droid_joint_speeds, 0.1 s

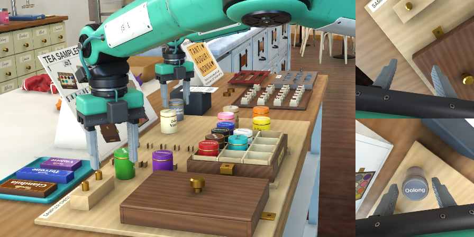R joints 90 35 -103 58 -83 78 -114, 757 -348 66, 0 0 -100, -70 -71 0, 61. L joints 111 49 -123 90 105 -73 -10, 641 349 130, 0 -1 -100, -70 -71 1, 63. Torso joints 556. Base. Camera 231 1196 451, 31 -92 -26, -95 -31 -3

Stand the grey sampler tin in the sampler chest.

[0.01, 0.05, -0.02, 0.09, -0.06, -0.07, 0.05, 0.68, 0.00, 0.00, 0.00, 0.00, 0.00, 0.00, 0.00, 0.43, 0.000, 0.000, 0.000, 0.00]
